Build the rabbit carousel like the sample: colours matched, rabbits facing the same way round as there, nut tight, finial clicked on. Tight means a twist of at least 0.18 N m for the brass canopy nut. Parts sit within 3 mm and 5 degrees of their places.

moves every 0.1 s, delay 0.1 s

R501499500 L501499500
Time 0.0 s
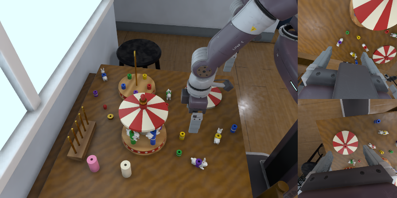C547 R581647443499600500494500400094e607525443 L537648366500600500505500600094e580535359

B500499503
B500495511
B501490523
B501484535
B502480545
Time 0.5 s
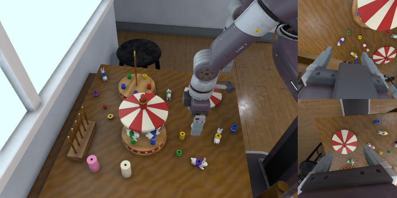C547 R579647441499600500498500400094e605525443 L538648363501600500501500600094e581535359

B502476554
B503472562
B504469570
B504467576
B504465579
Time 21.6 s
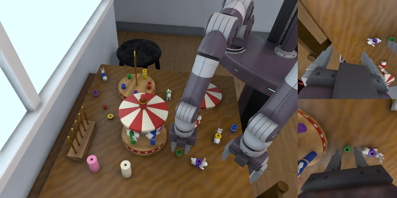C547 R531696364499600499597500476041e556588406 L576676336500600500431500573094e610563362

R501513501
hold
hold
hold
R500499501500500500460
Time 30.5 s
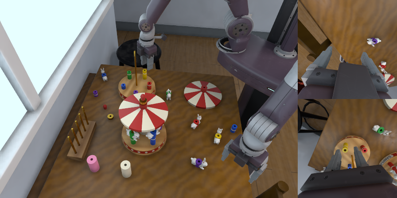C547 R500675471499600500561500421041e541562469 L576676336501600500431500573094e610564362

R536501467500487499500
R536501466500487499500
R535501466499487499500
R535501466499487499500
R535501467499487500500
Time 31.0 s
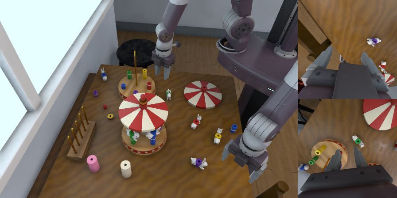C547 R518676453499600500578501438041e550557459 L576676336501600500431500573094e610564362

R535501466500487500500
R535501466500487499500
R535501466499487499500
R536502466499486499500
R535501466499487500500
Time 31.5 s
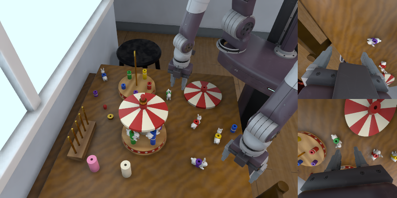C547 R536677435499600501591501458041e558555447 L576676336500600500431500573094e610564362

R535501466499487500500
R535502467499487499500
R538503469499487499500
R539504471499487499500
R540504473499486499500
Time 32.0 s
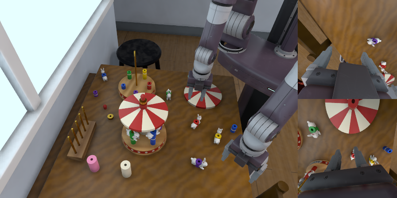C547 R554678418499600500598501481041e569555436 L576676336500600500431500573094e610564362

R540505473499486499500
R541505473499487499500
R541505473499487499500
R541505473499487499500
R541505474499487499500
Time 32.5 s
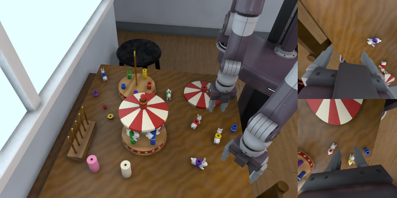C547 R575681404499600500600501505041e581558426 L576676336500600500431500573094e610564362

R540505476500486499500
R536506480500487499500
R524512488499491499500
R512517496
R504513500
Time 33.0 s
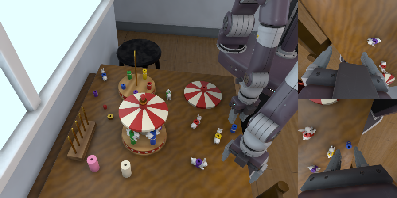C547 R593685393499600500596501527041e593562418 L576676335500600501431500573094e610564362

hold
hold
hold
R500512501
R500524501500499500500
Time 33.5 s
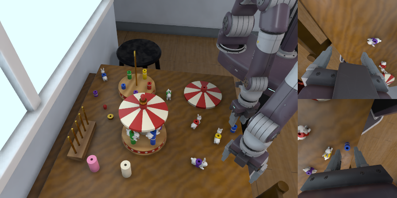C547 R593688393500600499596500528041e593565416 L576676335500600501431500573094e610564362

R500527502
R500522502
R501512502
R501503501
hold
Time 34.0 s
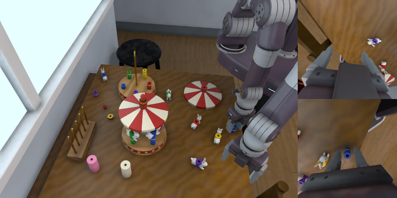C547 R593699393500600500596500528041e593574409 L576676335500600501431500573094e610564362

hold
R500499501500500500460
hold
hold
hold
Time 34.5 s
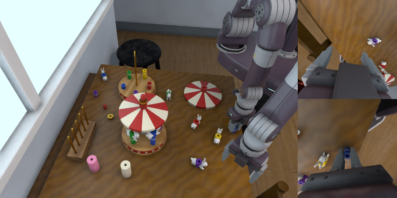C547 R593699393500600500596500528019e593574409 L576676335500600501431500573094e610564362

hold
hold
R500483500
R500465500
R500448500
R499441502500501500500
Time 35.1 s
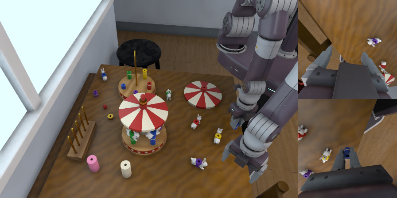C547 R593690393500600499596500528019e593568413 L576676335500600501431500573094e610564362

R493443504500503500500
R485451508501505500500
R471460515501511500500
R458468522501518500500
R448478527501524501500
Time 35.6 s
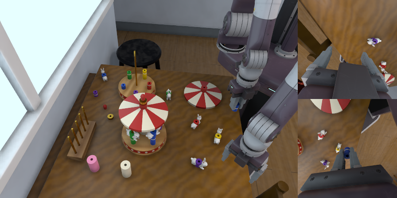C547 R584664398501600498599499517019e590549433 L576676335500600501431500573094e610564362

R443487529501527501500
R441493531501528501500
R440495531501528501500
R440496530501529502500
R440497530502529502500
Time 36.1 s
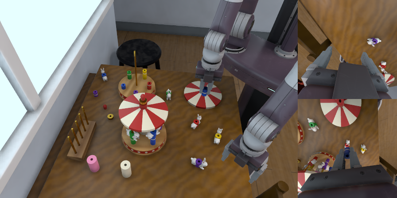C547 R554659412502600498595498469019e579545445 L576676336500600501431500573094e610564362

R439497531502529501500
R439497531501528501500
R439497531501529502500
R440497531501529502500
R440497530501529501500
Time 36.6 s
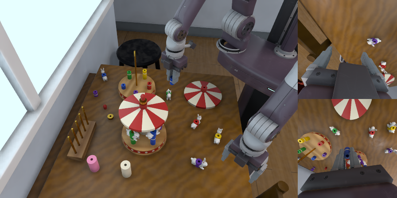C547 R522658428501600499567499426019e564548450 L576676336500600500431500573094e610564362

R439497530501528501500
R439497530501528502500
R439498530501529502500
R440500530501528501500
R441504530501526501500
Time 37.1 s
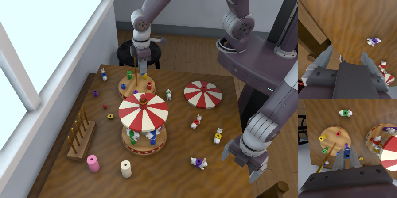C547 R491657443500600499522499402019e546556455 L576676336500600500431500573094e610564362

R448514527500521501500
R457526522500515502500
R473541514501508502500
R488551507
R498549502500501501500
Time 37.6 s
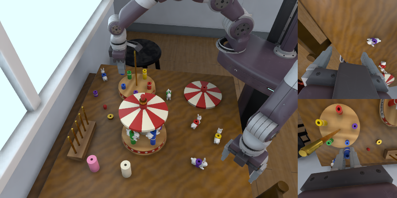C547 R469670454500600500494500400019e527573460 L575676336500600500431500573094e610563362

R501537500
R502520500
hold
R501499500
hold
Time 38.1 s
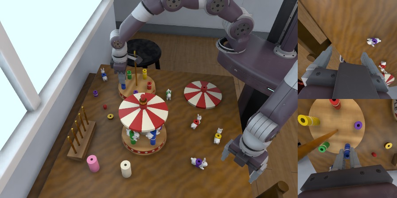C547 R468684455500600500494500400019e523583460 L576676336500600500431500573094e610563362

R501500500
R501503500
R502506499
R502504499
hold
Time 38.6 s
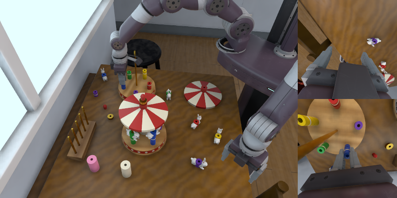C547 R468686454500600500494500400019e522584460 L575676336500600500431500573094e610563362

hold
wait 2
R501499500500500501514
hold
R501498500500500500500
hold
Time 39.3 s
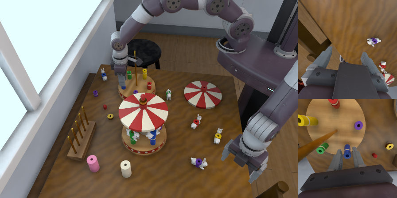C547 R468686454499600500494499400033e522585460 L576676336500600500431500573094e610563362

R502490499
R504475497
R509464493500493501500
R516462487500483500500
R519468484500472500500
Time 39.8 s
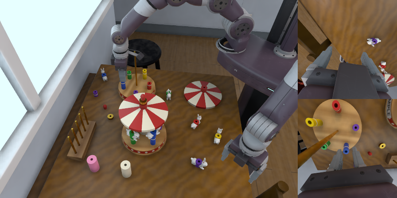C547 R471675452498600499501499400033e526578459 L575676336501600500431500573094e610563362

R518476485500464500500
R516483486500460499523
R516485486501459499500
R516486486501459500500
R517487486500460500500
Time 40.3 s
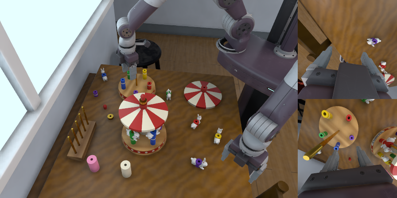C547 R479665444499600500563501422056e534567455 L575676336501600500431500573094e610564362

R517488486500460499500
R517489486500459499500
R517490486500459500500
R518490485500460500500
R518489485500460500500
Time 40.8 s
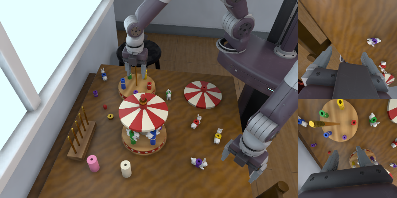C547 R487659437499600500599501486056e540560452 L576676336501600500431500573094e610564362

R517489485500459499500
R517490485500459499500
R517490485500460500500
R517491485500460500500
R517490485500460500500
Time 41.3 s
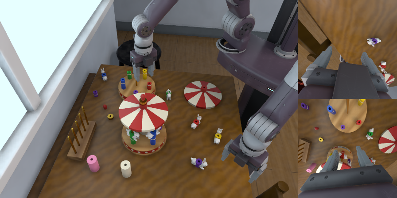C547 R496654428499600500583501556056e547556449 L576676336500600500431500573094e610564362

R517490485500459500500
R516490484499459500500
R514490484500461501500
R512490484501463504500
R510489483501468509500
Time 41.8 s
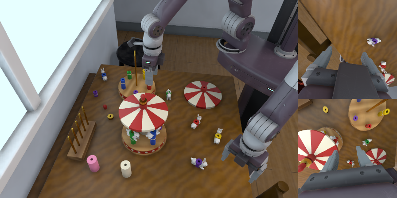C547 R504650420497600500523501597056e554552446 L576676336500600500431500573094e610564362

R508488481501474515500
R507487479500483520500
R505486477499492523500
R503485476497497523500
R502484474497499523500
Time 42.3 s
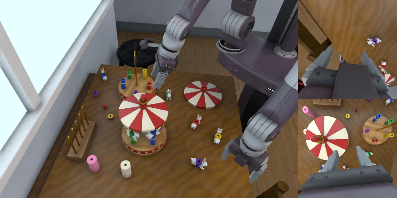C547 R507643409466594497489500599056e567547446 L576676336500600500431500573094e610564362

R500484473497500523500
R498483472496500524500
R495480468496500523500e511512490
R492477462497500521500e503510481
R487476453498500516500
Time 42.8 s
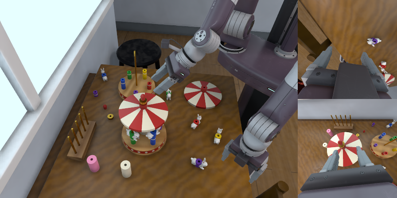C547 R506634393431572492489500599056e577550444 L576676336500600500431500573094e610564362

R482474446
R479475442499500503500
R478477441
R479485443
R480496448
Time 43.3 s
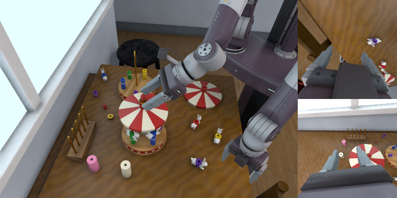C547 R496622364424564492489500599056e571556426 L576676335500600500431500573094e611564362

R482512457
R487528468
R492542480
R496554491
R498562498
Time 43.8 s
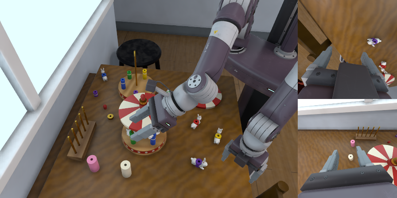C547 R489635345424564491489500599056e564573409 L576676335500600500431500573094e611564362

R499567501
R499569503
R500569503
R500562503
R500549503
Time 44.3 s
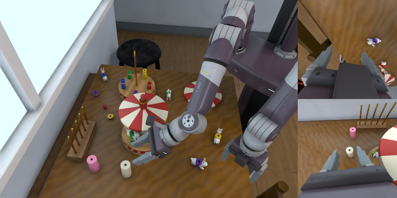C547 R489670345423564491489501599056e560593402 L576676335500600500431500573094e611564362

R500532503
R500514503
hold
hold
hold
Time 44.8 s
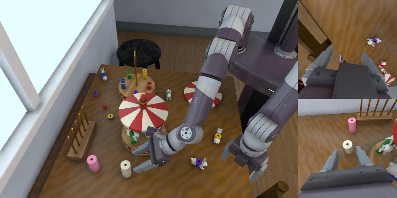C547 R489681345423564491489501599056e559604400 L576676336500600500431500573094e611563362

hold
hold
R500499502
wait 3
R489509500
R478518499
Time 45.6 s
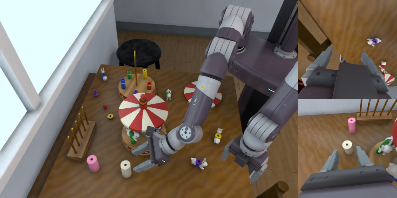C547 R488681345424564491489501599056e559604400 L576676335500600500431500573094e611564362

R474521499
R478517499
R488509500
R496502501
hold
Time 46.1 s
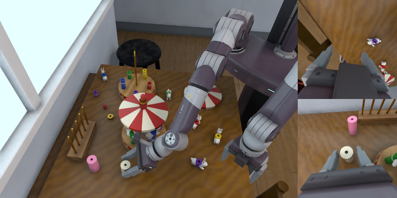C547 R478690344424564491489501599056e553617400 L576676335500600500431500573094e611563362

hold
hold
R501500500500500500460
R501499501500500500460
R501499501500500500460
R501499501499500500490
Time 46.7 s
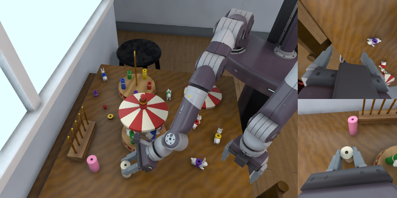C547 R478690344424564491489501599034e553617400 L576676335500600501431500573094e611564362

R501499501499500500490
R501498501500500500490
hold
hold
hold
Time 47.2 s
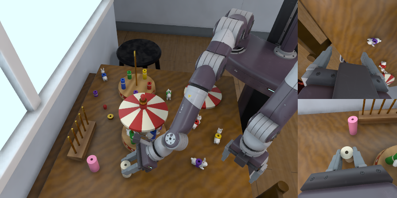C547 R478690344424564491489501599034e553617400 L576676335500600501431500573094e611564362

R500499502
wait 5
R502498501
hold
hold
hold
R500482501
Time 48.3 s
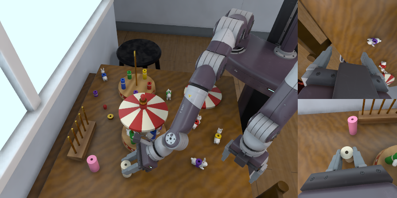C547 R478690344424564491489501599034e553617400 L576676335500600501431500573094e611564362

R500464501
R501446501
R501437501
R501432501
R501433503500501500500
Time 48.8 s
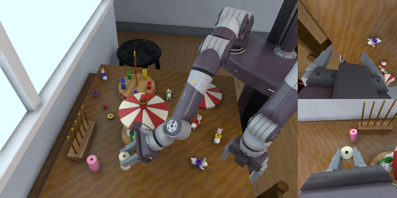C547 R478670344424564490489501599034e554600402 L576676336500600501431500573094e611564362

R501436511500503500500
R500441519500505500500
R501449532501508500500
R502458543501510500500
R502468555500512500500
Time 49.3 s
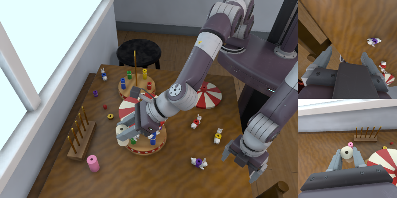C547 R478639352423564495495501600034e557577409 L576676335500600501431500573094e611564362

R502476563500513500500
R503483568501513499500
R504488570501513499500
R504491571501513500500
R504492571500513500500
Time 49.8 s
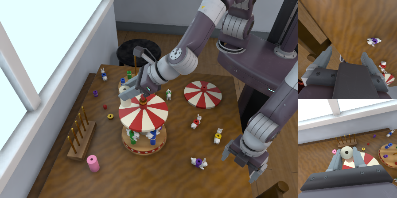C547 R480628383424564511515502599034e562560425 L576676336500600501431500573094e611564362

R504492571500513500500
R504491571501513499500
R504491571501513499500
R505492571501513500500
R505492571500513500500
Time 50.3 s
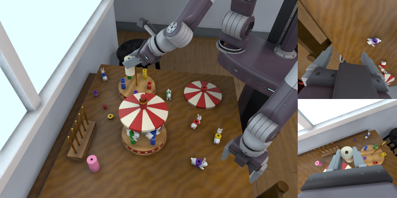C547 R481624419428564527536502593034e567550442 L576676336500600501431500573094e611564362

R505492570500513500500
R505496567501511500500
R505502562501509500500e503492517 Le500501500
R504511544501506500500
R503518525
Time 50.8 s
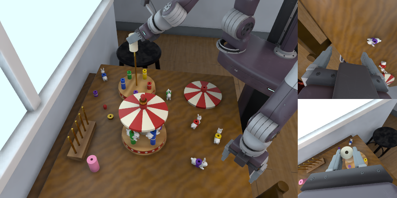C547 R483622454434564540553502585034e572545456 L576676336500600501431500573094e611564362

R502514510
hold
hold
hold
R501500501
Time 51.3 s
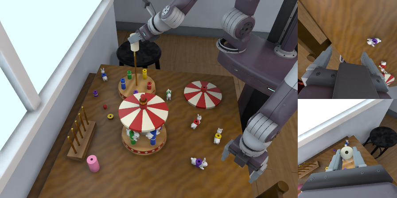C547 R484628461435564542555501583034e570546456 L576676336500600500431500573094e611564362

R500502501
R500504501
R501504500
R501504500
R501504500
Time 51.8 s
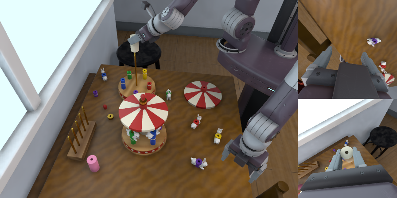C547 R484629461436564542555501583034e569547456 L576676336500600500431500573094e611564362

R501504500
R501505501
R502505501
R502504500
R501504500
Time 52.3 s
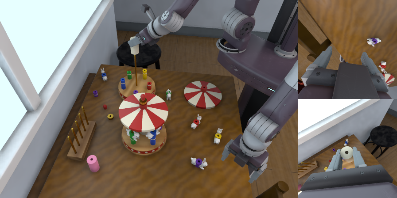C547 R483632461435564542555501583034e567548455 L576676336500600500431500573094e611564362

R501505501
R501505501
R501504500
R501504500
R501504500
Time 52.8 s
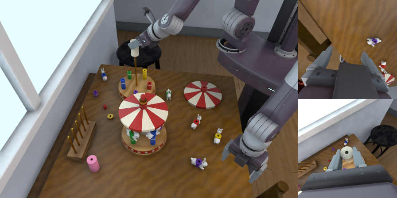C547 R483635461435564542555501583034e566549455 L576676336500600500431500573094e611564362

R501504501
R501504501
R501504500
R501505500
R501505500499500499500
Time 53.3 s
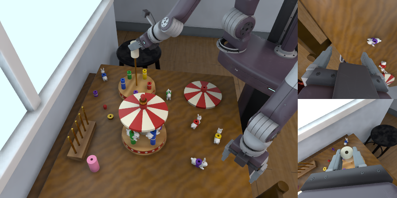C547 R483637461435563542555501583034e565551454 L576676336500600500431500573094e611564362

R500500501499500499500
hold
hold
hold
hold
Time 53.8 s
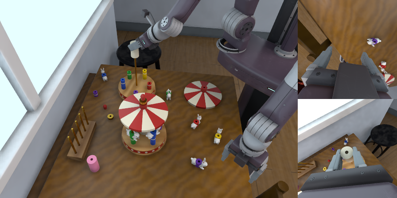C547 R483637461435564542555501583034e565550454 L576676336500600500431500573094e611564362

hold
R502500500
R503500499
hold
R503500499
R503500499
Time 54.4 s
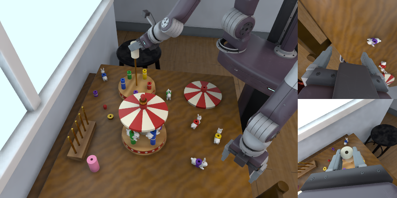C547 R484637460435563542555501583034e565551454 L576676336500600500431500573094e611564362

R503501500
hold
hold
hold
R502513500
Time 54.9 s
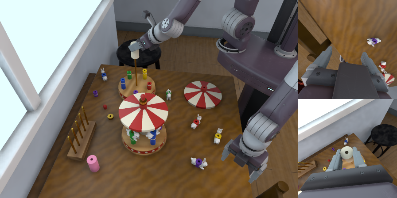C547 R484638460435563542555502583034e565551454 L576676336500600500431500573094e611564362

R502527500
R502535500
R502537500
R501538500
R501538500
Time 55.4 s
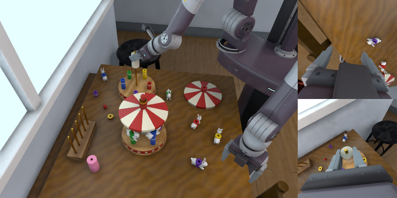C547 R483653460435563542556501583034e558558451 L576676336500600500431500573094e611564362

R501538501
R501538501
R501538501
R501537500
R501532500
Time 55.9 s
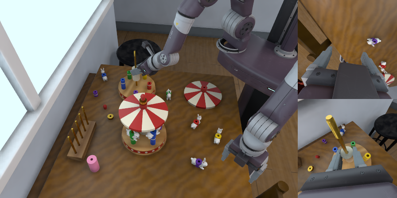C547 R483674461435563542556501583034e549573448 L576676336500600500431500573094e611564362

R501526500
R501515500
hold
hold
R501500501499500500514
